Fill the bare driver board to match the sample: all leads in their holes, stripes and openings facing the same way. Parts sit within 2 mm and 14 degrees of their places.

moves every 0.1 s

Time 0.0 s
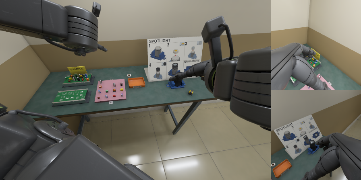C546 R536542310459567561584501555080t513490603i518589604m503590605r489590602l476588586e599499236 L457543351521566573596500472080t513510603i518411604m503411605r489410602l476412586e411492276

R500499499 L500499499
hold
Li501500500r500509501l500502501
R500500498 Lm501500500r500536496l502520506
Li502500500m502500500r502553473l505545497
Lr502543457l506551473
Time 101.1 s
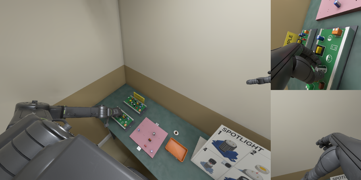C546 R588543305472568568593501537080t513490603i518589604m503590605r489590602l476588586e619520203 L465675348484595526408496460014t513476604i520449605m505450606r491464547l482465543e399585299

Lt500503500m500494500
Lt500501500r500500504l500502504
Lr500501503l500501503
Lr500501506l501501505
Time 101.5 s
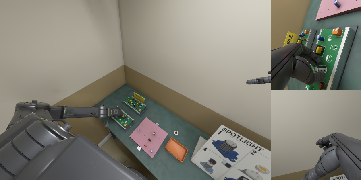C546 R588543305472568568593501537080t513490603i518589604m503590605r489590602l476588586e619520203 L465675348484595526408496460022t513478604i520443605m505443606r491465550l481467546e399585299

hold
L500498499r500500504l501500503
L500494499
L500490499
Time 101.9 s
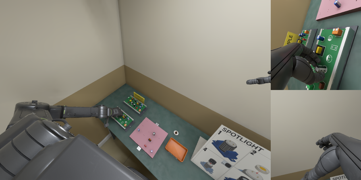C546 R588543305472568568593501537080t513490603i518589604m503590605r489590602l476588586e619520203 L465674348484595526408496460022t513478604i520443605m505443606r491466555l482467550e399585299

L501485498
L505482495500499500500
L515485489500497499500
L528491480499494499500e505513497
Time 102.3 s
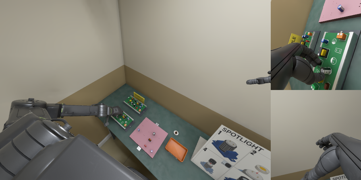C546 R588543305472568568593501537080t513490603i518589604m503590605r489590602l476588586e619520203 L466669347484595526409496459022t513478604i520443605m505443606r491466555l482467550e398582299

L545496468498490498500
L559498458498487498500m501501499
L569499451498485497500i500501500
L574499448499484497500
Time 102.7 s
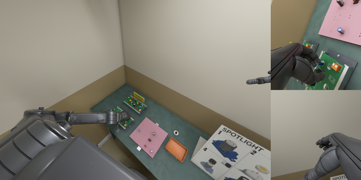C546 R588542305472568568593501537080t513490603i518589604m503590605r489590602l476588586e619520203 L481669337483596522414496450022t513478604i520443605m505444605r491466555l482467550e405596295

L575498447499484496500
L575499447499484496500e563561468
L572500449499485496500e567552467
L567502453499486497500e567542467
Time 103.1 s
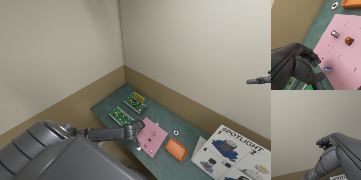C546 R588542305472568568593501537080t513490603i518589604m503590605r489590602l476588586e619520204 L509669318483597517426499433021t513478604i520444605m506444605r491466555l482467550e424617285

L554508461499488497500e557530470
L540514471499491498500
L523516482
L511514491500498499500
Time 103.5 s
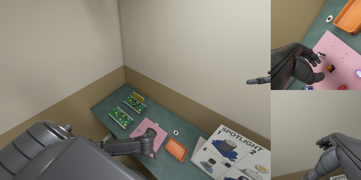C546 R588543305472568568593502537080t513490603i518589604m503590605r489590602l476588586e618520204 L524673308484598514434500425021t513478604i520444605m506444605r491466555l482467550e440625277

hold
hold
hold
hold
L499500499
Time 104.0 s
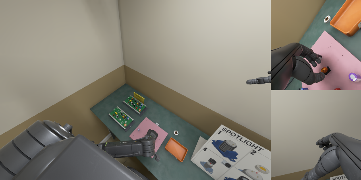C546 R588543305472568568593501537080t513490603i518589604m503590605r489590602l476588586e619520204 L525675307484598514435500424021t513478604i520444605m506444605r491466555l482467550e441626276

hold
hold
L498501500
hold
hold
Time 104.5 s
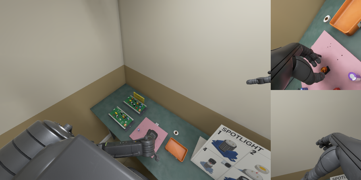C546 R588543305472568568593501537080t513490603i518589604m503590605r489590602l476588586e619520204 L525675307484598514435500424021t513478604i520444605m506444605r491466555l482467550e441626276

hold
L499502500
L500504501
L500509501
L499511500t500498500i500502500m500502500
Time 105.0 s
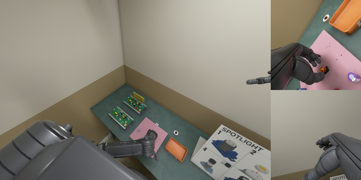C546 R588543305472568568593501537080t513490603i518589604m503590605r489590602l476588586e619520204 L525677307484598514435500424021t513478604i520444605m506444605r491466555l482467550e441626276

L499512500t500496500i500504500m500504500
L499509499t500496500i500505500
L499506499t500496500i500505500m500504500
Lt499496500i500505500m500504500
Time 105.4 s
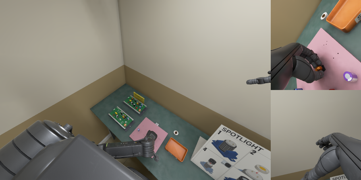C546 R588543305472568568593501537080t513490603i518589604m503590605r489590602l476588586e619520204 L525680307484598514435500424011t513473604i520450605m506449605r491466555l482467550e442626275

Lt499496500i500505500m500504500
L499500500t500496500i500505500m500504500
Lt500499500i500503500m500504500
Lt500497499i499502499m499501500
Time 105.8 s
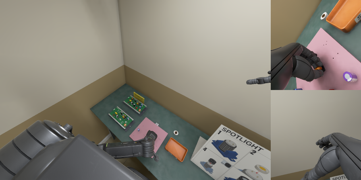C546 R588543305472568568593501537080t513490603i518589604m503590605r489590602l476588586e619520204 L525680307484598514435500424006t512472605i521453606m506453605r491466555l482467550e442626275

Lt501492497i498504498m499502498r500500498l500500499
Lt501490497m499502498l500500498
L499497500i499505498m500504498r500500498l501500498
L499493499r500500498l501500498
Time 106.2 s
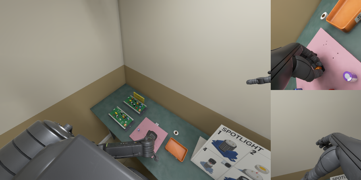C546 R588543305472568568593501537080t513490603i518589604m503590605r489590602l476588586e619520204 L525680307484598514435500424005t512470604i520453605m505452605r491466553l482467548e442626275

L498484500r500500498l501500498
L497475501r500500498l500500498
L492468506
L485466513r500500498l500500498
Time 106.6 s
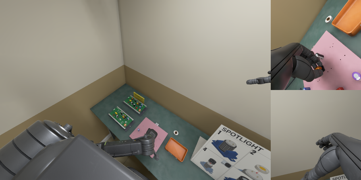C546 R588543305472568568593501537080t513490603i518589604m503590605r489590602l476588586e619520204 L524673308484598514435500424005t512471604i520453605m505452605r492466551l482467546e440625276

L473471523e476489518
L461479534500499500500e465483523
L450488545r500499498l500499498
L442495552
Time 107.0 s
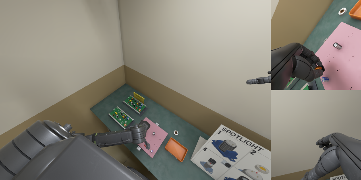C546 R588543305472568568593502537080t513490603i518589604m503590605r489590602l476588586e619520204 L513666317484598514435500424005t512471604i520453605m505452605r492466549l482467544e430621282

L438498556
L436499557501499500500
L436499558r500499499l500499500e455457523
L436498558e460455523
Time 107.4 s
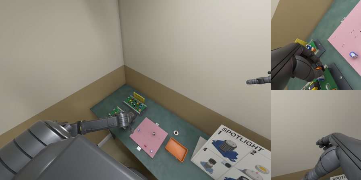C546 R588543305472568568593501537080t513490603i518589604m503590605r489590602l476588586e619520203 L490666338484598514436500424005t512471604i520453605m505453605r492465548l482465543e414609290

L438498557
L441498553501499499500
L449501546
L458504537
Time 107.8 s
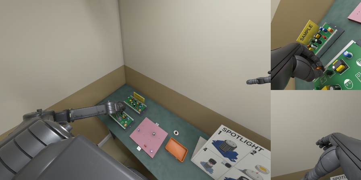C546 R588542305472568568593501537080t513490603i518589604m503590605r489590602l476588586e619520203 L472666356485598514436501423005t512471604i520453605m505453605r492464547l482465543e404595295

L471511525
L483518514
L492521506
L497519501
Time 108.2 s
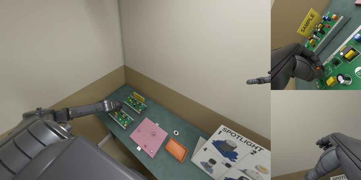C546 R588542305472568568593501537080t513490603i518589604m503590605r489590602l476588586e619520203 L466670361485598514436502423005t512471604i520453605m505453605r492464547l482465543e404594297

L499513499
hold
hold
hold
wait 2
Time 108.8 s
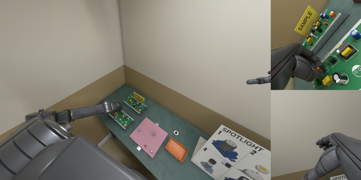C546 R588542305472568568593501537080t513490603i518589604m503590605r489590602l476588586e619520203 L465674361485598515436502423005t512471604i520453605m505453605r492464547l482465543e405596296

hold
L501499499
hold
hold
L500499499
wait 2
L499500499
L499502499501499499500
L499504499
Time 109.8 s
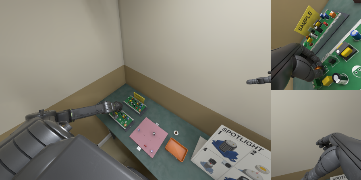C546 R588542305472568568593501537080t513490603i518589604m503590605r489590602l476588586e619520203 L465674361485598515437502423005t512471604i520453605m505453605r492464547l482465543e405596296

L500504499
L500503499500500500500
L500502499
hold
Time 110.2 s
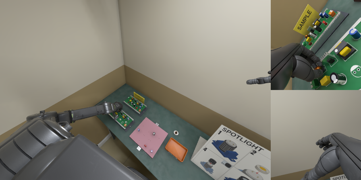C546 R588542305472568568593501537080t513490603i518589604m503590605r489590602l476588586e619520203 L466676361485598515437502423005t512471604i520453605m505453605r492464547l482465543e405597295

L500501499
L500500499
hold
Lt500491498r500499499
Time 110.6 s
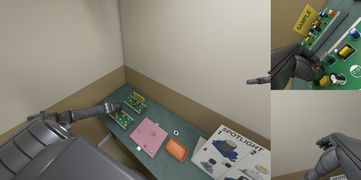C546 R588542305472568568593501537080t513490603i518589604m503590605r489590602l476588586e619520203 L466676361485598515437502423005t512471604i520453605m505453605r492464547l482465543e406597295

hold
L500500499
L500501499
Lt500496498i500502499m500502499
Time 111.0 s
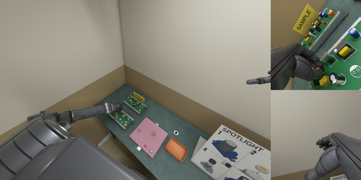C546 R588542305472568568593501537080t513490603i518589604m503590605r489590602l476588586e619520203 L466676361485598515437502423005t512470605i520453605m505452605r492464547l482465543e406598295

Lt500500499i500501500m500501500
Lt500501500i500499500m500499500
Lt500501500i500498500m500498500
Lt500502500i500497500m500497500
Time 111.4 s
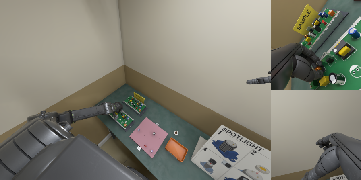C546 R588542305472568568593501537080t513490603i518589604m503590605r489590602l476588586e619520203 L466676361485598515437502423008t512473605i520452605m506451605r492464547l482465543e406598295

Lt500502500i500497500m500497500
Lt500502500i500496500m500497500r500501501l500500501
Lt501501500r500503503l500500503
Lr500501504l500501503
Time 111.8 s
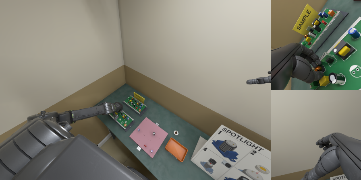C546 R588542305472568568593501537080t513490603i518589604m503590605r489590602l476588586e619520203 L466676361485598515437502423014t512474604i520448605m506447605r492466549l481465545e406598295

Lr500501503l501502505
Lr500499504l501502503
Lr500501504l501501502
L500496499r500501504l500500502
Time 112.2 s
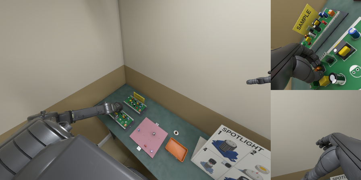C546 R588542305472568568593501537080t513490603i518589604m503590605r489590602l476588586e619520203 L466676361485598515437502423014t512474604i520447605m506447605r492466554l482467549e406598295

L500492499r500500502
L500485498t500503500i500496500m500496500r500500501
L501478497
L506477491
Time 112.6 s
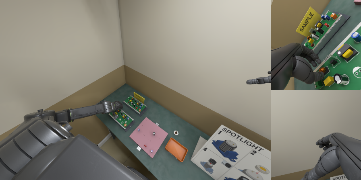C546 R588542305472568568593501537080t513490603i518589604m503590605r489590602l476588586e619520203 L466671360485598515437502423020t512477604i520444605m506444605r492466555l482467550e404595295

L513481483
L523488469
L534494455499501500500
L544498443e512525484
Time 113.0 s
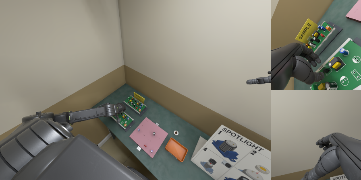C546 R588542305472568568593501537080t513490603i518589604m503590605r489590602l476588586e619520203 L474667350485598515436502423021t512477604i520443605m506443605r492466555l482467550e403596293

L551499436499501500500
L554500431
L556499429499501500500
L556499428
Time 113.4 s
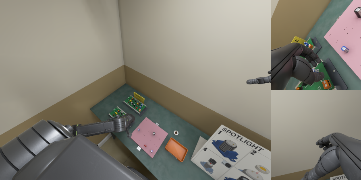C546 R588542305472568568593501537080t513490603i518589604m503590605r489590602l476588586e619520204 L492667328485598514436501423021t512477604i520443605m506443605r492466555l482467550e410608285

L556499429499501500500e541539467
L553502432e543534467
L549505437499501500500
L541512447
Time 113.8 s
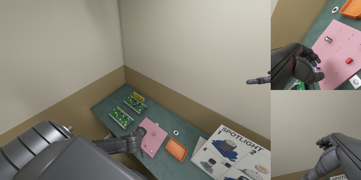C546 R588543305472568568593501537080t513490603i518589604m503590605r489590602l476588586e619520204 L510669306485598514435501424021t512477604i520443605m506443605r492466555l482467550e424620275

L531519459
L520522473
L510519486
L503513494
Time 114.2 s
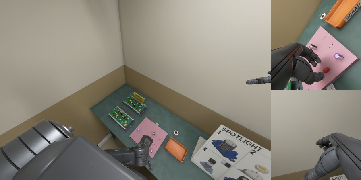C546 R588543305472568568593501537080t513490603i518589604m503590605r489590602l476588586e619520204 L517675298485598513435500424021t512477604i520443605m506443605r492466555l482467550e432625268

L500507498
hold
hold
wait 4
L498500500
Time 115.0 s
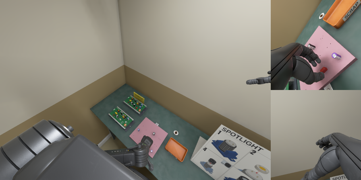C546 R588543305472568568593501537080t513490603i518589604m503590605r489590602l476588586e619520204 L517677297485598513435500424021t512477604i520443605m506443605r492466555l482467550e433625267

hold
hold
hold
L499501500
L500504500
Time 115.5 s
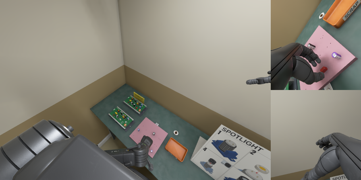C546 R588543305472568568593501537080t513490603i518589604m503590605r489590602l476588586e619520204 L517677298485598513435500424021t512477604i520443605m506443605r492466555l482467550e433625267

L500508500499499500500
L499510500t500497500i500503500m500502500
L499510500t500495500i500505500m500505500
L499508500t500495500i500505500
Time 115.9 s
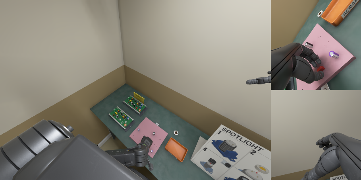C546 R588543305472568568593501537080t513490603i518589604m503590605r489590602l476588586e619520204 L517680298485598512436499424014t512474604i520447605m506447605r492466555l482467550e433625267

Lt500495500i500505500m500505500
Lt500496500i500505500m500505500
Lt500496500i500505500m500505500
L499500499t500496500i499506500m500505500
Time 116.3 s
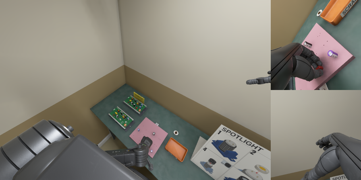C546 R588543305472568568593501537080t513490603i518589604m503590605r489590602l476588586e619520204 L517681298485598512436499424006t512470605i521452606m506451605r492466555l482467550e434625267

Lt500499500i499503500m500501500
Lt501494498i499502499m499502499r500500499l500500499
Lt501491497i499503498m499503498r500500497l500500498
Ll501500498
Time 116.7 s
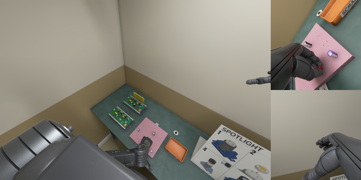C546 R588543305472568568593501537080t513490603i518589604m503590605r489590602l476588586e619520204 L517681298485598512436499424004t512470605i520453606m505452605r492466554l482467549e434625267

L499497500t501491497i499505498m500505498r500500498l501500498
L499493500r500500498l501500498
L499485500r500500498l500500498
L498475500500501500500e494498506
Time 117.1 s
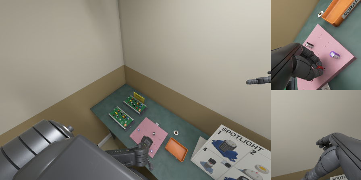C546 R588543305472568568593501537080t513490603i518589604m503590605r489590602l476588586e619520204 L517678298485598512435499424004t512469604i520453605m505453605r492466551l482467546e433625267

L495470503500505500500r500500498l500500498
L490470508500509500500
L483477514501516500500
L476486521500524500500
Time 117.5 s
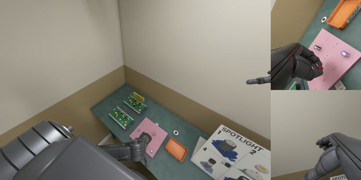C546 R588543305472568568593501537080t513490603i518589604m503590605r489590602l476588586e619520204 L514670300486598514429500430004t512469604i520453605m505453605r492466549l482467545e428622272

L469494527500532500500r499499499l500499499
L463498533500538500500
L459500536500541499500
L457499538499543499500
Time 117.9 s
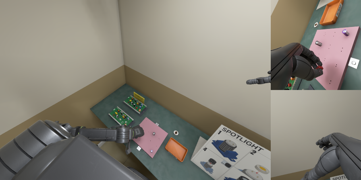C546 R588543305472568568593501537080t513490603i518589604m503590605r489590602l476588586e619520204 L503668311493598519405500469004t512469604i520453605m505453605r491466549l482466544e413608289

L457499537499542500500
L460498536499539500500
L462499534499536499500
L465499533499532499500
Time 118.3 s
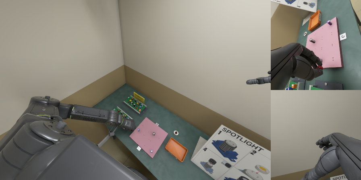C546 R588543305472568568593501537080t513490603i518589604m503590605r489590602l476588586e619520203 L490669321502598519401499515004t512469604i520453605m505453605r491466549l482466544e406586306

L468499532500528500500
L470499530500526500500
L472500527500527500500
L474501525500528499500
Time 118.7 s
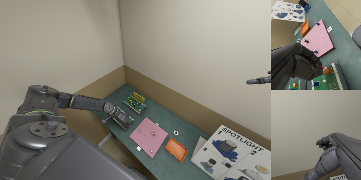C546 R588543305472568568593501537080t513490603i518589604m503590605r489590602l476588586e619520203 L480669331507598517411499545004t512469604i520453605m505453605r491466549l482466544e406577312

L479507521500525498500
L484513516500519499500
L490516509500512499500
L495514504500506500500
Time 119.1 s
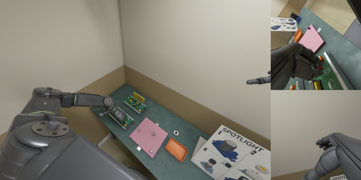C546 R588543305472568568593501537080t513490603i518589604m503590605r489590602l476588586e619520203 L475673337513598515422500563004t512469604i520453605m505453605r491466549l482466544e409580313

hold
L499504499
hold
Lt500492498r500499499
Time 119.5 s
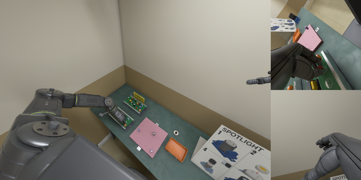C546 R588542305472568568593501537080t513490603i518589604m503590605r489590602l476588586e619520203 L475675337513598515423500564004t512469604i520453605m505453605r491466549l482466544e410582313

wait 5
L500499499
hold
hold
L500501498500501500500
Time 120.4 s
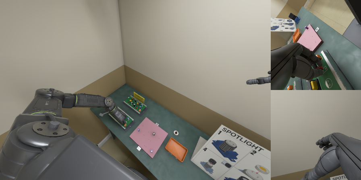C546 R588543305472568568593501537080t513490603i518589604m503590605r489590602l476588586e619520203 L475675337512598515423500563004t512470605i520453605m505453605r491465548l482466544e410582313

L499502498
L499504498
L499504499500501499500
L500504499
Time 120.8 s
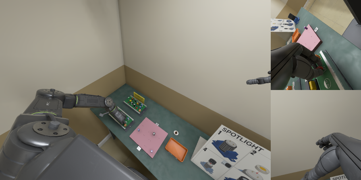C546 R588543305472568568593501537080t513490603i518589604m503590605r489590602l476588586e619520203 L474676336513598515423500564004t512470605i520453605m505453605r491465548l482466544e410583313

L500503499
hold
hold
hold
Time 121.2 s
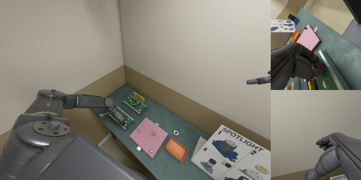C546 R588543305472568568593501537080t513490603i518589604m503590605r489590602l476588586e619520203 L474677336514598514424501565004t512470605i520453605m505453605r491465548l482466544e410584313

L500501499
Lt500493498i500503499m500503498
L500501499t500498500i500501500m500501500
Lt500501500i500499500m500499500
